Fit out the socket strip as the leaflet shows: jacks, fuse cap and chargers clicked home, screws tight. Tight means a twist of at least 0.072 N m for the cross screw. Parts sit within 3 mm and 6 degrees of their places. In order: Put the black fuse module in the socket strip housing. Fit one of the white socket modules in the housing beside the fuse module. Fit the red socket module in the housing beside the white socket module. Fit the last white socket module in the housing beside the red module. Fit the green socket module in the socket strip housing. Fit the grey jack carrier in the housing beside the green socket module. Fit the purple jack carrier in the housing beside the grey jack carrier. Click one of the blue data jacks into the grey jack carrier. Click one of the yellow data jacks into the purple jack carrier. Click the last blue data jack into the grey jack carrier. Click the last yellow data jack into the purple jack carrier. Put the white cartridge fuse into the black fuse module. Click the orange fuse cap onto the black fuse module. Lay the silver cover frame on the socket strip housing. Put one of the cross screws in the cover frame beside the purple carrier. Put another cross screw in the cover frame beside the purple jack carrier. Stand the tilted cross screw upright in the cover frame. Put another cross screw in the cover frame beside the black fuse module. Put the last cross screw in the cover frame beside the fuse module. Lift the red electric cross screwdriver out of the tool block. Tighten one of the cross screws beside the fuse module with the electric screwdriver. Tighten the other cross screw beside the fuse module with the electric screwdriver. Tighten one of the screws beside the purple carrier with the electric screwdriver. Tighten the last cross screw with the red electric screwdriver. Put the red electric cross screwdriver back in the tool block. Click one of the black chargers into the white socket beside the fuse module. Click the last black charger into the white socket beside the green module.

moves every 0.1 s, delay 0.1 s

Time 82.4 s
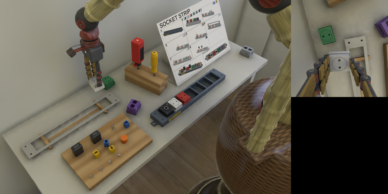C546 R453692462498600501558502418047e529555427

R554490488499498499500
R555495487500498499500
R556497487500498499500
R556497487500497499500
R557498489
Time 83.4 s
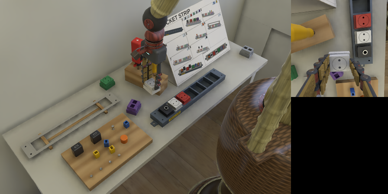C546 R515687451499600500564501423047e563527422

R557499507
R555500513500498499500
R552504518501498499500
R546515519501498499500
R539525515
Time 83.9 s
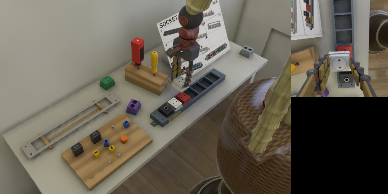C546 R541688456499600500567501426047e574524426

R524528509
R510523504
R503513501
hold
hold
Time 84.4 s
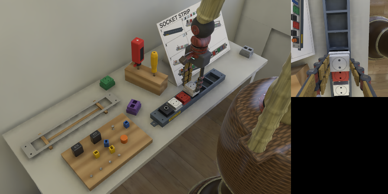C546 R552701460500600500568500427047e573532435

hold
R501499500
R501501501500499500500
R501503501
R501504501500499500500
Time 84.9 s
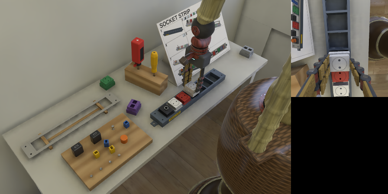C546 R553701460500600500568500427047e573532436

R501504500
R501504500
R501504499
R501505499
R502506500
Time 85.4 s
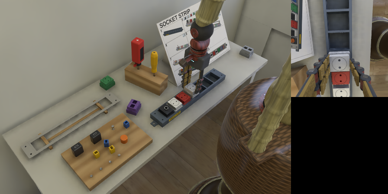C546 R552704461500600500569500428047e571535438

R502504500
R502504500
R502504500
R501504500
R501504500
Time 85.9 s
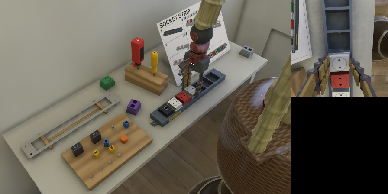C546 R552707461500600500569500427047e570538440

R502504500
R501498500
hold
hold
hold
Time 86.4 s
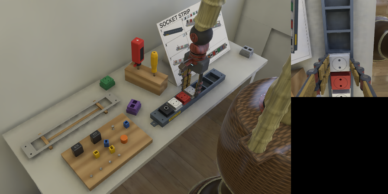C546 R552708461500600500569500428047e570538440

hold
hold
R502499500500500500519
hold
hold
hold
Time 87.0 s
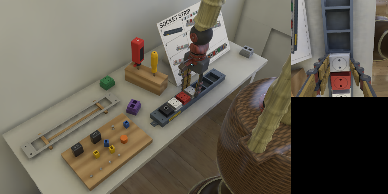C546 R552708461500600500569500427048e570538440

R501498499
hold
hold
R501490499
R500480499500499500500
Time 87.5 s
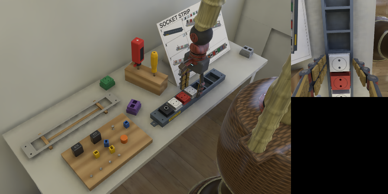C546 R552708461500600500569500428066e570538440

R489476494500495500500
R477478487500490500500
R467483482500486500500
R461489480499483500500
R459494479499482500500
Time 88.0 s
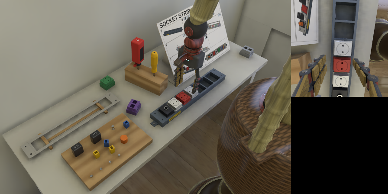C546 R544698456500600500578500437066e569531431

R459496479500481501500
R460497479500481501500
R461498480499482501500
R461499484499482501500
R461499489499482501500
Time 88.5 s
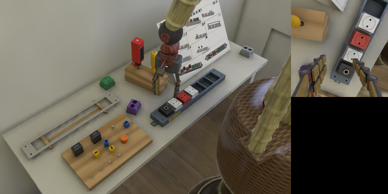C546 R519696444501600500595500470066e556533421

R462499493499482501500
R463499498499482501500
R464498503500482501500
R465498507500482501500
R467499512500482501500
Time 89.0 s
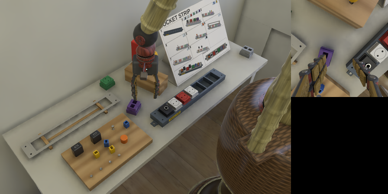C546 R501696443501600500600499500066e548537420

R468499516500482501500
R469498521500482501500
R470498526500482501500
R471498530500482500500
R471498533501482500500
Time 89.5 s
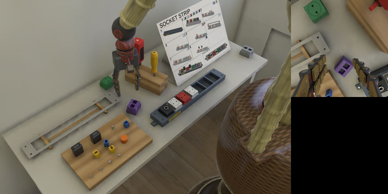C546 R483697453500600499594500534066e540545424

R472499534501482501500
R473500534501483501500
R473501534501483501500
R474502532501484501500
R480505525500487501500
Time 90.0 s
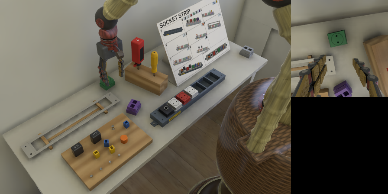C546 R465698473501600500575500566066e532559435

R486506517500491501500
R494504509501495501500
hold
hold
hold
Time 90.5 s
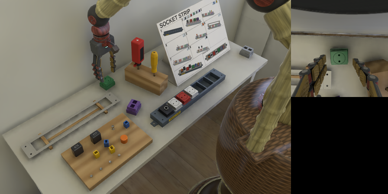C546 R459700480500600500567500574066e529564438

R500508500
R499517500
R500521499
R500517500
R502509499
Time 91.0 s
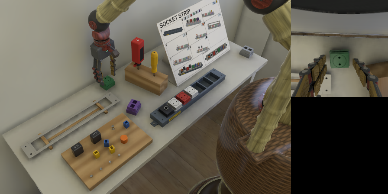C546 R459706479500600500567500574066e528569439

R502502499
hold
hold
R501498500500500501472
hold
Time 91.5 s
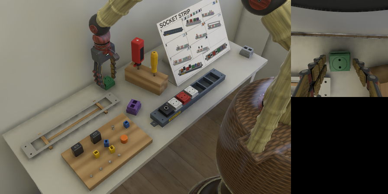C546 R459709479500600500567500574066e527571439

hold
hold
hold
hold
hold
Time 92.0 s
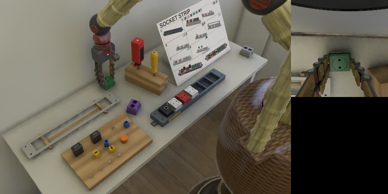C546 R459709479499600500567501574048e527571439

hold
R502495499
R502486499
R502473499
R506461496500498500500
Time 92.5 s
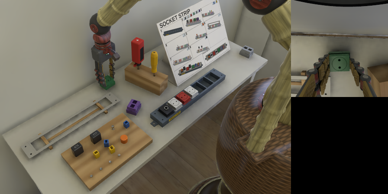C546 R459708479499600500567501574047e528569439

R512456490500495499500
R520465483500492499500
R528481476500488499500
R535493469500485499500
R539497465500483499500
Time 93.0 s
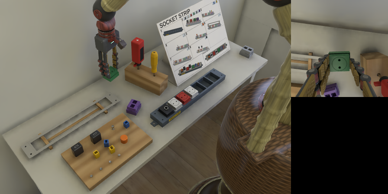C546 R469691471499600501555500583047e538549431

R541498463500482499500
R542498463499481499500
R542498464499482499500
R542498464500482499500
R542498467500482499500
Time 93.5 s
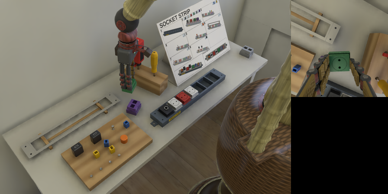C546 R488691454499600501528500596047e546539423

R543498472499481499500
R545499484499481500500
R546499496500482500500
R548499509500482499500
R548498519500482499500
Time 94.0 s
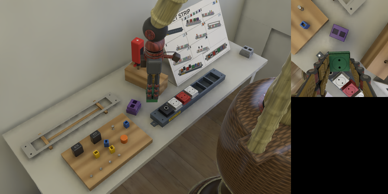C546 R512691442499600501493499600047e558530418

R548498525500482499500
R548498527501482499500
R549499527501482499500
R549499527501482499500
R549498528501482499500
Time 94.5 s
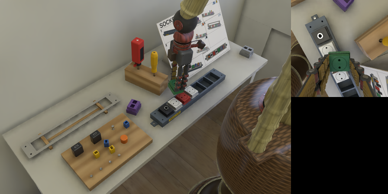C546 R540691456499600499456500590047e574527428

R548499528501482499500
R542506525501484499500
R534514520502487498500
R521519512502492498500
R510520505501497499500
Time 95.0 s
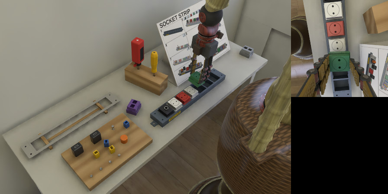C546 R560694468499600500434499575047e582528436

R503512502
hold
hold
hold
R501499500
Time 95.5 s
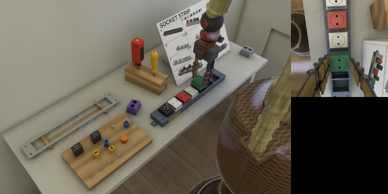C546 R562700470500600500432500573047e581532440

R501501499
R501503499
R501505499
R501505499
R501504499
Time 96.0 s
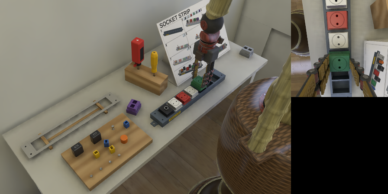C546 R562702470500600500432500573047e580533441

R501503500
R501504500
R502504499
R502505500
R502504500
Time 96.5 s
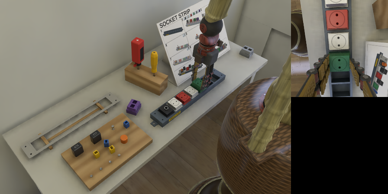C546 R562705469500600500432500573047e579536443

R502504500500500500500
R501504500
R501504500
R501504500500500500500
R502503499
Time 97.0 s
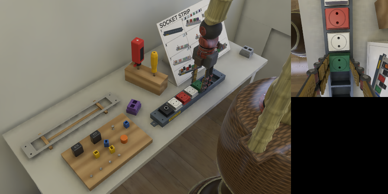C546 R562708470500600500432500573047e578538445

R502502499
hold
hold
R501499500
hold
hold
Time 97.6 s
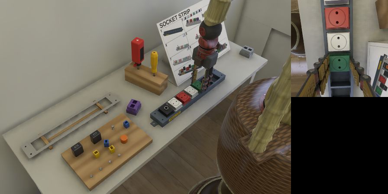C546 R562708470500600500431500573047e577539445

hold
R501498499500500500500
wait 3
R501499500500500500519
hold
hold
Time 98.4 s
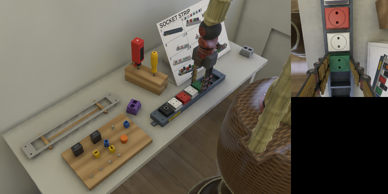C546 R562708470500600499431500573047e577539445

hold
hold
hold
hold
hold
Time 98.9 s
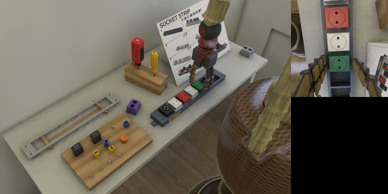C546 R562708470500600499431500573066e577539445

R502497499
R502490499
R504482501
R513478510
R523478520501499500500
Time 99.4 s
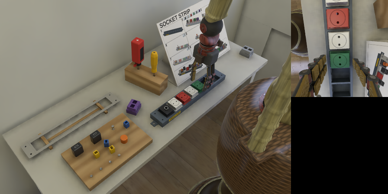C546 R564702471500600500431500573066e581534443

R532483528
R536489533500499500500
R538494535
R539496536500499499500
R540497535500498499500
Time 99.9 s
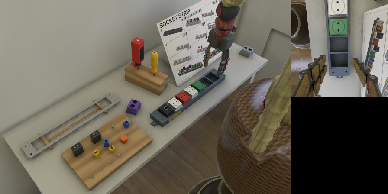C546 R582697489499600499430500571066e595532449

R539498534501498499500
R539499535
R539499535501499498500
R539499535
R539499534500498499500
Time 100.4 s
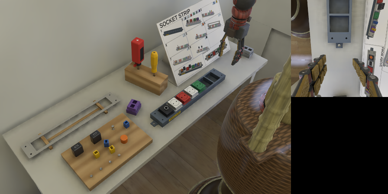C546 R602697508499600500428500569066e607536457

R539499535
R538500535501499499500
R538500535501499499500
R537500533501498499500
R536501533
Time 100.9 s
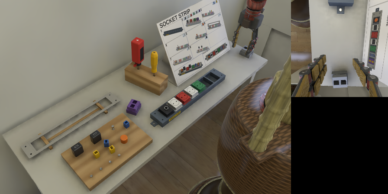C546 R621697525499600499426500567066e617542465

R533503530501499499500
R525505522
R516506514
R507503506
R501500501
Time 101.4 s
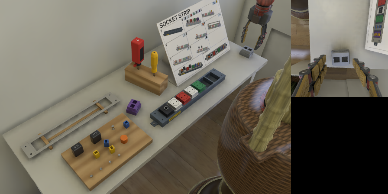C546 R635701538499600500425500566066e625550472

hold
hold
R500498499
hold
R499498499
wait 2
